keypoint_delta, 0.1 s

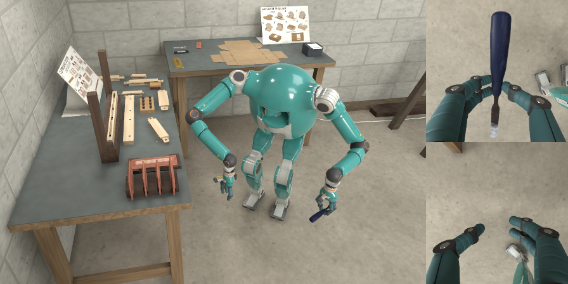R 91 1271 1327, -4 100 0, -31 -1 95, 41, tips 0 -30 146, 12 29 147, -12 28 146. L 590 1258 1205, 0 100 -1, -63 1 78, 12, tips 0 15 144, 12 -15 146, -12 -13 146. Base. Camera 1703, 1 57 82, 100 -1 0

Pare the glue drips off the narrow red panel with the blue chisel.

R500482500501500496499500504t500500500i500500500m500500500 L500481500508500491492500509t500476488i500522489m500520491 B500500500
